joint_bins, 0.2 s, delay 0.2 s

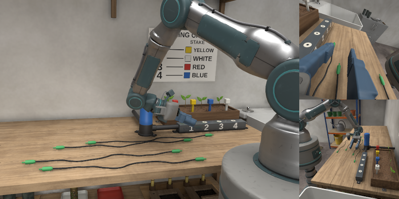R joints -24 59 90 -50 84 -27, 539 23 88, -14 -90 -41, -99 14 4, 42. Torso joints 233. Base. Camera -401 451 405, 94 -25 -22, -25 -97 3

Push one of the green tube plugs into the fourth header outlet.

124 135 125 123 129 131 120 128 128 128 128
